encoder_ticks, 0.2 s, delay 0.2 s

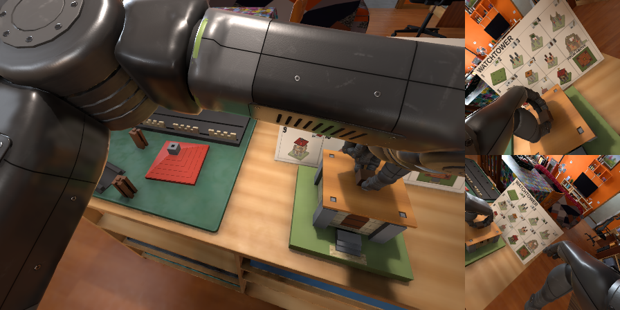R joints 150 81 -77 100 -79 104 -169, 429 -431 307, 0 0 -100, 98 22 0, 96, tips 15 -12 123, 21 106 124, 4 106 125, -13 107 122, -28 104 102. L joints 134 -6 -93 93 77 -85 93, 479 -163 133, 0 2 -100, -99 15 0, 19, tips 16 -30 124, 24 -64 125, 6 -64 125, -10 -39 58, -22 -42 51. Torso joints 87. Base. Camera 251 13 419, 65 16 -74, 17 -98 -6
3758,2969,1167,3184,1149,3231,126,96,15,-12,123,21,106,124,4,106,125,-13,107,122,-28,104,102,3578,1977,995,3111,2929,1078,3101,19,16,-30,124,24,-64,125,6,-64,125,-10,-39,58,-22,-42,51,87,0,0,2048

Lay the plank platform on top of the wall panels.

3758,2969,1167,3184,1149,3231,126,96,15,-12,123,21,106,124,4,106,125,-13,107,122,-28,104,102,3568,1976,986,3118,2917,1084,3112,4,16,-47,119,23,-57,122,6,-56,122,-10,-39,58,-22,-42,51,87,0,0,2048
